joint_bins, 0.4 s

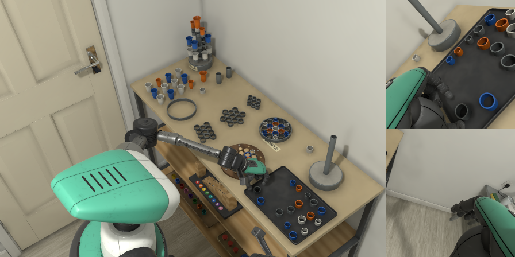R joints 77 68 -43 129 69 -95 52, 454 -229 262, 0 0 -100, 100 0 0, 96, tips 15 -12 123, 21 106 124, 4 106 125, -13 107 122, -28 104 102. L joints 44 66 -46 118 38 -67 55, 519 265 48, 3 0 -100, -100 -9 -3, 26, tips 15 -19 124, 15 -75 126, 7 -44 74, -10 -40 66, -21 -39 59. Torso joints 221. Base. Camera 154 -680 1395, 11 69 -71, 97 -23 -8

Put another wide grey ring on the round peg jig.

128 128 128 128 128 128 128 255 128 128 128 128 128 128 128 128 128 128 128 128 128 128 128 127 126 127 127 125 128 129 61 128 125 128 128 131 128 128 128 128 128 128 128 128 128 128 128 128 128 128
